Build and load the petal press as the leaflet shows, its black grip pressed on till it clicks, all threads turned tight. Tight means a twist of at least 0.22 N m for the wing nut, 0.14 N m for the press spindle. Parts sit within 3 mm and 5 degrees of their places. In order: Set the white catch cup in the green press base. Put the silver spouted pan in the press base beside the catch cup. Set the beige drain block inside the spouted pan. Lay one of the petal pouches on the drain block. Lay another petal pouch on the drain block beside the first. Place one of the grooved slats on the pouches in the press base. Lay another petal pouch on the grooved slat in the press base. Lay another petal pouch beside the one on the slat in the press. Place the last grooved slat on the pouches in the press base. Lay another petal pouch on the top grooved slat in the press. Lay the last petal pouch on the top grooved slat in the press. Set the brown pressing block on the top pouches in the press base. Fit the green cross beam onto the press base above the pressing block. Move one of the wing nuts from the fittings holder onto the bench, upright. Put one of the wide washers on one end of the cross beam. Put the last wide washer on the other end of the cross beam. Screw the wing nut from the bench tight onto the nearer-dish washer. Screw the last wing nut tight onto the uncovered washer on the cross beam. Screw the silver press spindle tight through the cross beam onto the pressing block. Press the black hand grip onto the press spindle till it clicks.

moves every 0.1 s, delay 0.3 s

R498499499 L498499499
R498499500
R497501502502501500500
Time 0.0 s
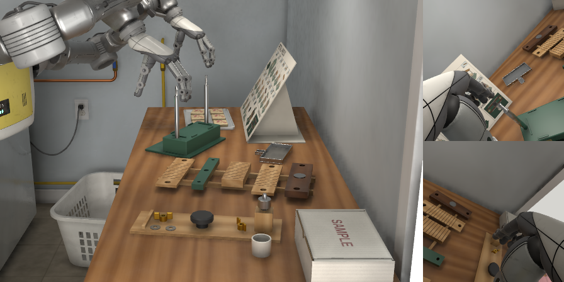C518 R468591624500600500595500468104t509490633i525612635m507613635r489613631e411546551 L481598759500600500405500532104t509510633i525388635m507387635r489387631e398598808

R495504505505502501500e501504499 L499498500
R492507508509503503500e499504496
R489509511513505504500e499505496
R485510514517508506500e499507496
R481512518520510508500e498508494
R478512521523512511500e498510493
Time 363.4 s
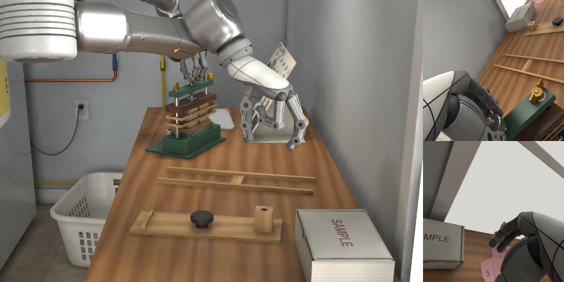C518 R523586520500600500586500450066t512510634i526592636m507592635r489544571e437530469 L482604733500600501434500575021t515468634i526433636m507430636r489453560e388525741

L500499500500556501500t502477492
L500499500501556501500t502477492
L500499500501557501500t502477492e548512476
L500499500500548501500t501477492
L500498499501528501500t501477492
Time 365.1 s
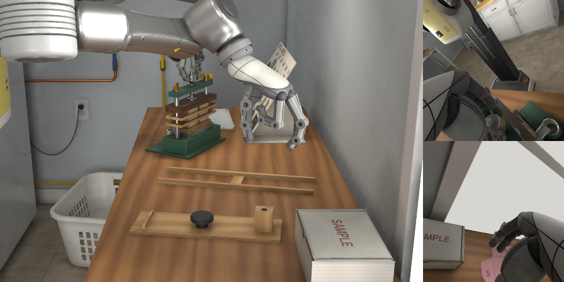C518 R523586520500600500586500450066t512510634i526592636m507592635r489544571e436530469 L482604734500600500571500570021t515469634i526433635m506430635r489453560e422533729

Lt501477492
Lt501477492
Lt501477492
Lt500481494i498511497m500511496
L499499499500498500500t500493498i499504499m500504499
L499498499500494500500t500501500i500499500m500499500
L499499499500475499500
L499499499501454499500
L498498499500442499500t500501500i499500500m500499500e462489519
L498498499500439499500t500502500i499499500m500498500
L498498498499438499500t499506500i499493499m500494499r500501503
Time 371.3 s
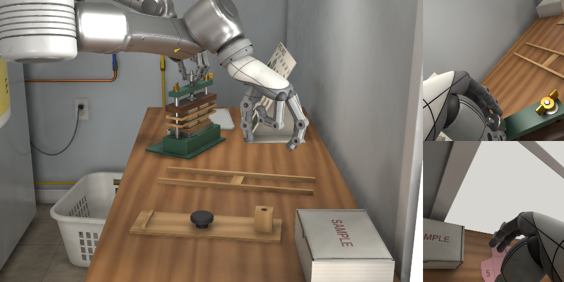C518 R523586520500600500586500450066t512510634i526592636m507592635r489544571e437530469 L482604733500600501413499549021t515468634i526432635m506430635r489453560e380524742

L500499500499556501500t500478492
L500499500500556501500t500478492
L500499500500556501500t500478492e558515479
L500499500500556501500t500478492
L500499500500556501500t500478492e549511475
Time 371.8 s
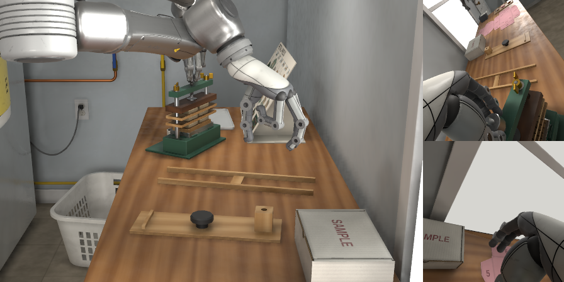C518 R523586520500600500586500450066t512510634i526592636m507592635r489544571e437530469 L482604734501600501475500597021t516468634i526432635m507429635r489453560e399527739

L500499499501550501500t500478492
L500498499501530501500t499478493
L499498499501511501500t499478493
Lt499478493
Lt499478492
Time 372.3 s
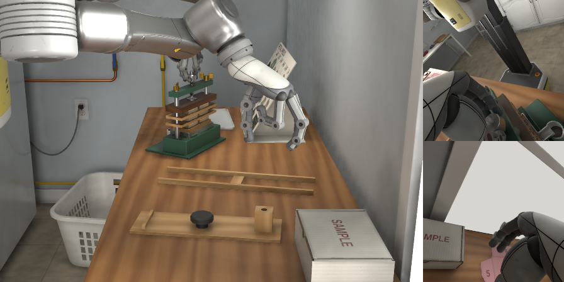C518 R523586520500600500586500450066t512510634i526592636m507592635r489544571e436530469 L482604734501600500569500573021t516468633i526432635m507429635r489453561e422533729

Lt499485496i498507498m500509497
L499498499500498500500t500496499i500502499m500502499
L499498499500490500500t500501500i500499500m500499500
L499499499500471500500
L499499498500454500500t500501500i500499500e477494512
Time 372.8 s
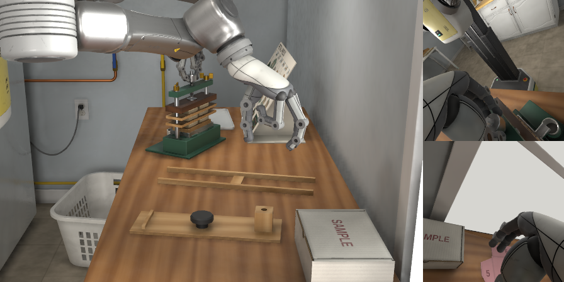C518 R523586520500600500586500450066t512510634i526592636m507592635r489544571e436530469 L482604734500600500571500571023t515469634i526432635m507429635r489453561e422533729

L498498498500445500500m500499500
L498498498500443499500t499504500i500497500m500497500
L498498498500444499500t499506500i499492500m500494499r500502504e451488518
L499498498499444499500i499492500m500495500r500501506
L499498498499444499500i499495500m500498500r500501506
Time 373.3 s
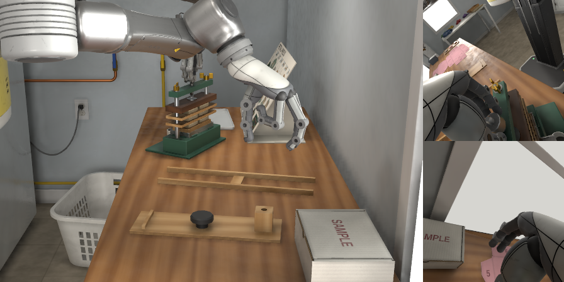C518 R523586520500600500586500450066t512510634i526592636m507592635r489544571e436530469 L482604734499600501504499600028t515471634i527429635m507426636r489453561e407529736

L498498498500445499500i500499500r500501506
L498498497500451498500
L499498497500456498500r500501503
L500498497500460498500
L500498497500462498500
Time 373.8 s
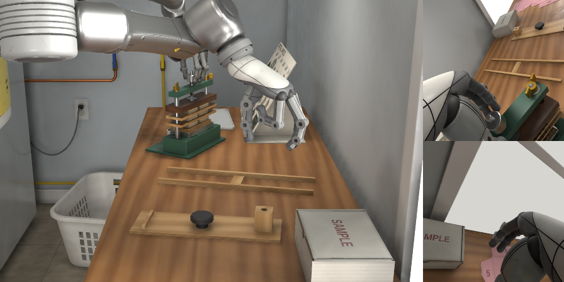C518 R523586520500600500586500450066t512510634i526592636m507592635r489544571e436530469 L482604734498600501421498561039t514476634i526421635m507422635r489456570e382525742

L500499496500463498500
L499499497500461499500
L500499497500458499500
L500499498500456499500
L500499498501452499500e523498498
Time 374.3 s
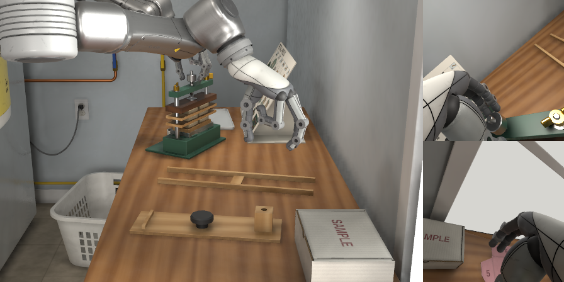C518 R523586520500600500586500450066t512510634i526592636m507592635r489544571e437530469 L482604734499600500400499505039t514477634i526421635m507422635r489456571e373525743

L501499499501447499500
L501498499501445500500
L500499499501444501500
L500499499501444501500e557495484
L499499499501446501500
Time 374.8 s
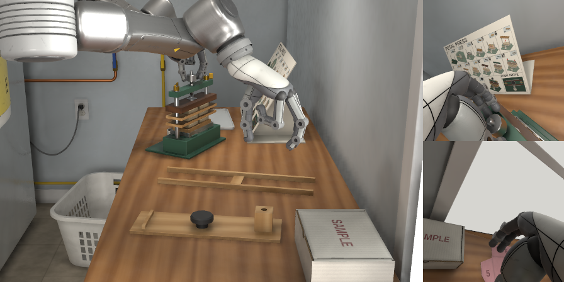C518 R523586520500600500586500450066t512510634i526592636m507592635r489544571e437530469 L482604734500600499437500422039t514477634i526421635m507422635r489456571e384525742

L498498499501463501500
L498498498
hold
hold
hold
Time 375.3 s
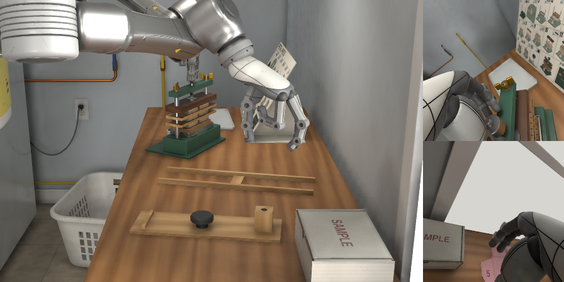C518 R523587520500600500586500450066t512510634i526592636m507592635r489544571e436530469 L483604734501600500504500400039t514477634i526421635m507422635r489456571e403524737

hold
Lt500498500i500503500m500503500
Lt501496500i500504500m500505500
Li500504500m500505500
Lt500497500i500504500m500505500
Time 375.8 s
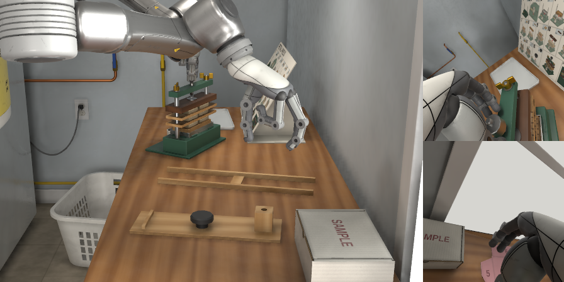C518 R523586520500600500586500450066t512510634i526592636m507592635r489544571e436530469 L483604734500600500504500400037t514476634i526422635m507423635r489456571e403524736

Lt500497501i500504500m500505500
Li500504500m500505500
Lt501496500i500504500m500500499
Lt500501499i500504500m500500499
Li500505500
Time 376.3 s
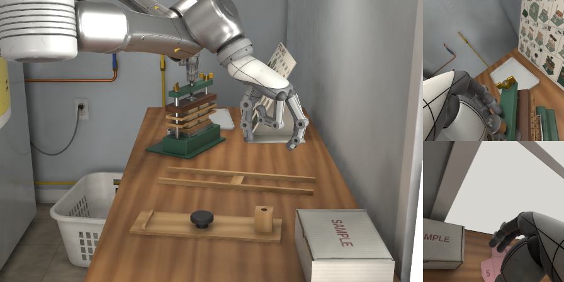C518 R523586520500600500586500450066t512510634i526592636m507592635r489544571e436530469 L483604734500600500504500400026t515472635i526429635m507429636r489456571e403524736

Lt500496500i500501500m500502500
Lt501486497i499505498m500506498r500500498
Lt502479495i498508497m500509497r500500497
L499499499500509500500t502481495r500500497
L499499499500530500500t501481495i498509498m499509497r500500497
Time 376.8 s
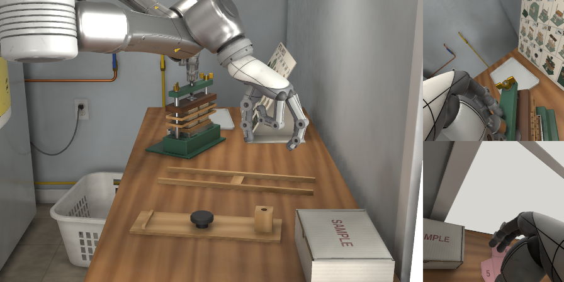C518 R523586520500600500586500450066t512510634i526592636m507592635r489544571e436530469 L483604734500600500504500400025t515471634i526432636m507429635r489456571e403524736

L498499500500548500500t501482495i499509497r500500497
L498499499500556499500t501480494m499510496r500500497
L498500500499557499500t502478493i499510497m500511496r500499497
L498499500499557500500t502475492i498511496m500512495r500499497
L498499500500555499500t502474491r500499497
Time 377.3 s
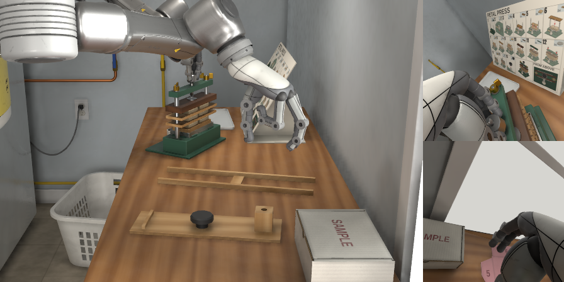C518 R523586520500600500586500450066t512510634i526592636m507592635r489544571e436530469 L483604733499600500459500409022t515470634i526433635m506430635r489456566e394525740

L498499500500550499500t502475491
L498499500499546499500t502474491r500499498
L498499501499542500500t502475491
L498499501499539499500t501475491r499499499
L499499502500537500500t501475491
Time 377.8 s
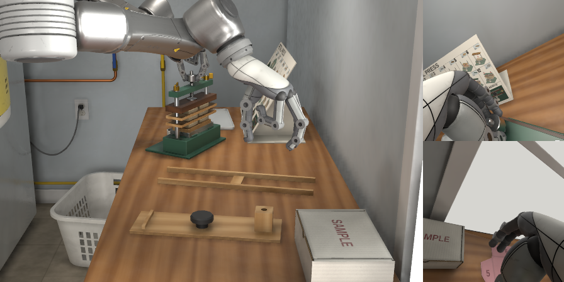C518 R523586520500600500586500450066t512510634i526592636m507592635r489544571e437530469 L482604733499600501401499488021t515469634i526433635m507430635r489455561e373526743

L499499502500537500500t501476492i498512496e522496497
L499499501500539500500t501476492
L499499501499541500500t501476492
L499499501499547501500t501476492
L500499501499553501500t501476492
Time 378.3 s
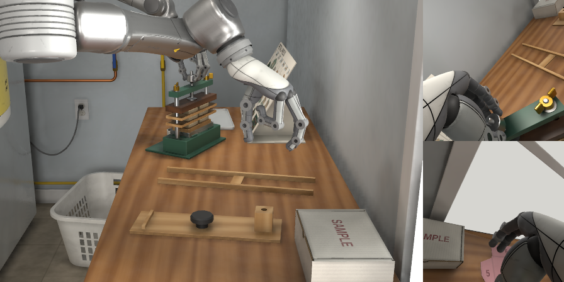C518 R523586520500600500586500450066t512510634i526592636m507592635r489544571e437530469 L482604733500600501411499546021t515468634i526432635m507429635r488454560e377525743

L500499500499556501500t501476492
L500499500500557500500t501476492
L500499500500557501500t500476492e559516480
L500499500500557501500t500476492m499513495
L500499500500557501500t500476492e551512475
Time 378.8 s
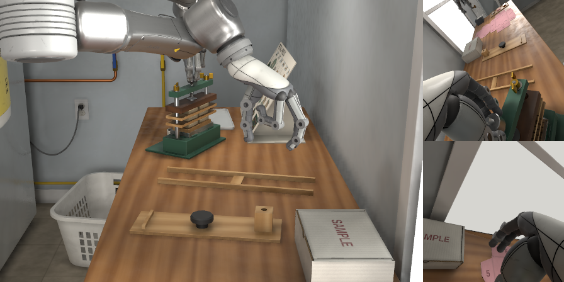C518 R523586520500600500586500450066t512510634i526592636m507592635r489544571e437530469 L481604734500600500479500598021t515468634i526432635m507429635r488454560e397527740

L500499499501553501500t500476492e542506476
L500499499501535501500t500476492
Lt500476492
L499499499500503501500t500476492
Lt500476492
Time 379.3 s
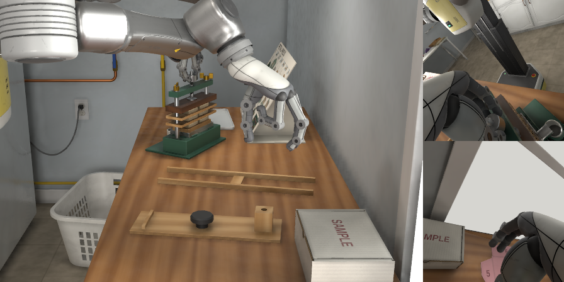C518 R523586520500600500586500450066t512510634i526592636m507592635r489544571e436530469 L482604734501600500567500574021t515468634i526432635m506429635r488454560e420532730

Lt500476492
Lt499482494i498509497m500510496
L499499498501498500500t500494498i499503499m500504499
L499499498501493500500t500501500i500499500m500499500
L499499498500475499500
L499499498500455499500i500499500m500499500e478494513
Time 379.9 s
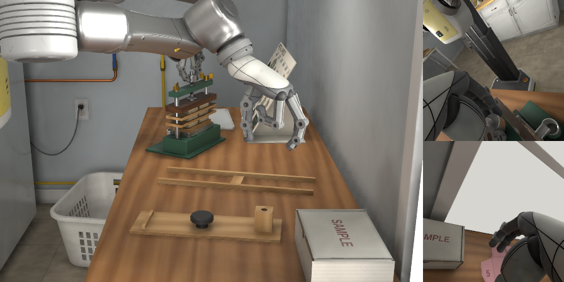C518 R523586520500600500586500450066t512510634i526592636m507592635r489544571e436530469 L482604734500600500571501570021t515468634i526432635m506429635r488454560e423533728

L498498499500444499500t500500499m500499500
L498497499500443499500t500502500i500498500m500497500
L497498499499442499500t499507500i500493500m500494500r500501503e451488519
L498498498499442499500i499491500r500501506
L498498498500442499500t499504500i499495500m501497500
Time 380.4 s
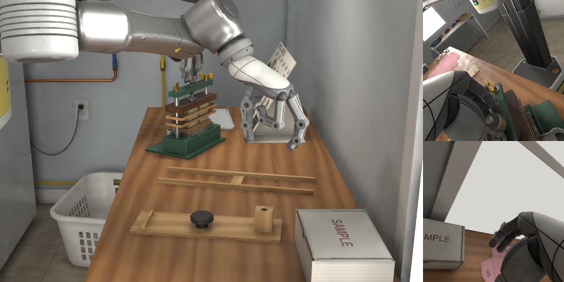C518 R523586520500600500586500450066t512510634i526592636m507592635r489544571e436530469 L482605734499600501516499599026t515471634i526429635m506427635r488454560e408529736

L498498499500443499500i500499500r501501506
L499498499500450498500r501501505
L499498498500458498500r500501504
L499499497500462498500
L500499497500463498500r500501501
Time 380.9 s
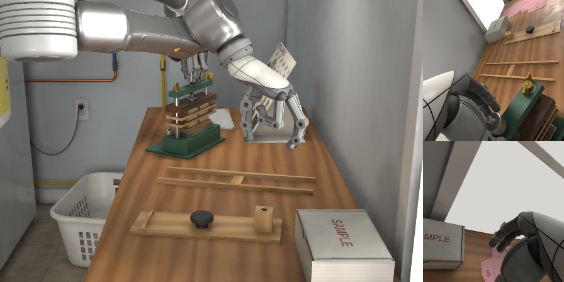C518 R523586520500600500586500450066t512510634i526592636m507592635r489544571e436530469 L482605734498600501425498567039t514477634i526422635m507422635r489456568e382524742

L500498497500463498500
L499498497501463499500
L499499497501459499500
L500499498501454499500
L501498499501450498500
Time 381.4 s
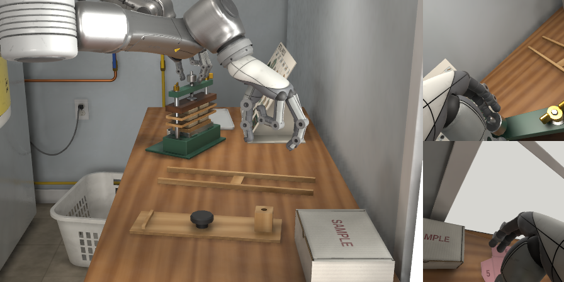C518 R523586520500600500586500450066t512510634i526592636m507592635r489544571e437530469 L482604734499600500400499505039t514477634i526422635m507422635r489457571e373525743

L501498499501446499500e536497495
L500499500501443500500
L500498499501442500500
L499499499501442501500
L499499500501442501500e558495480
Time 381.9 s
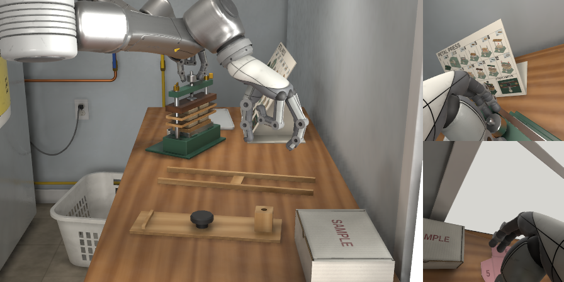C518 R523586520500600500586500450066t512510634i526592636m507592635r489544571e437530469 L482604733500600499430500428039t514477634i526422635m507422635r489457571e385525742

L499499499501454501500
L499498498501476501500
hold
hold
L498499500500500501500
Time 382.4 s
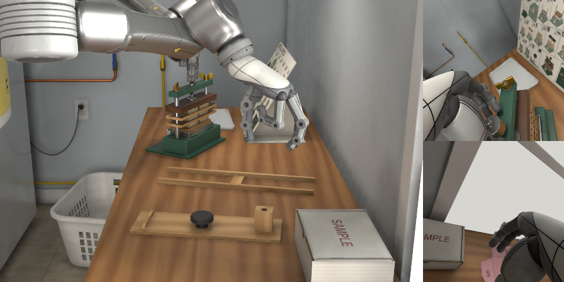C518 R523587520500600500586500450066t512510634i526592636m507592635r489544571e436530469 L483604734501600500514500401039t514477634i526422635m507422635r489457571e406524735

hold
L499499499
Lt500497500i500503500m500504500
Lt501496500i500505500m500505500
Li500505500m500505500
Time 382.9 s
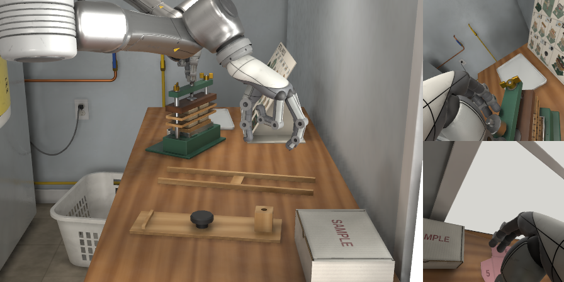C518 R523586520500600500586500450066t512510634i526592636m507592635r489544571e436530469 L483604734500600500516500401039t514477634i526422635m507422635r489457571e406523735

L499499499t500497500i500505500m500505500
Lt500497500i500505500m500505500
Lt500497500i500505500m500505500
Lt500497501i500505500m500500499
Lt500501500i500505500
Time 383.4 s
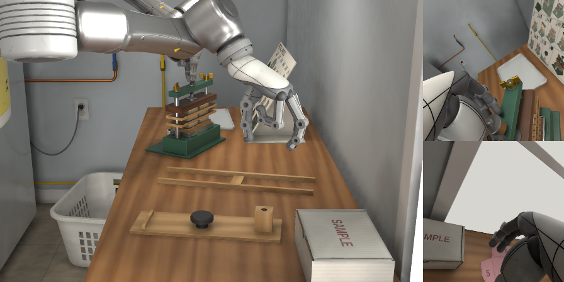C518 R523586520500600500586500450066t512510634i526592636m507592635r489544571e436530469 L482604734500600500516500401029t515473634i526428635m507428635r489457571e406523735

Lt501489497i499505498m500507497r500499499
Lt502479493i498509496m499513496r500500497
L499499499500512500500t502477493i498510496m499513496r500500497
L499499499500534500500t502478493i498511497r500500497
L498499499499552500500t502478493r500500497
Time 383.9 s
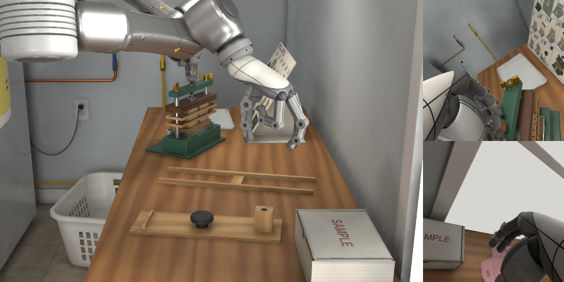C518 R523586520500600500586500450066t512510634i526592636m507592635r489544571e436530469 L483604734500600500516500401022t515470634i526433635m507430635r489456570e406524735

L498499499499559499500t502476492m500513495r500500497
L498499499499559499500t502473490i498512495m500514494r500499497
L497499499500559499500t503470489i497514495m500516494r500499497
L497499499500557499500t503468487m499516493r500499497
L498499499499553499500t503469488r500499497
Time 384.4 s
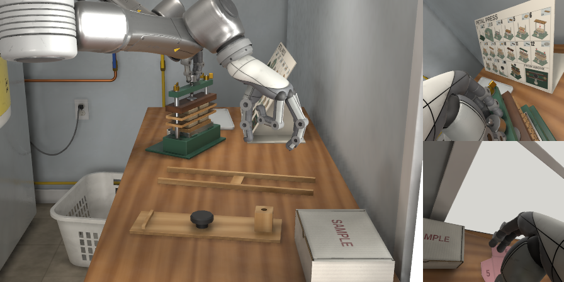C518 R523586520500600500586500450066t512510634i526592636m507592635r489544571e436530469 L483604733499600500438499421021t515470634i526434635m507431635r489456565e386526742

L498499500499548500500t503469488i497515494
L498499501499543500500t502469488m500517493r500499499
L498499501499539500500t502469488r500499499
L498499502499537500500t502469488
L498499502500537500500t502469488
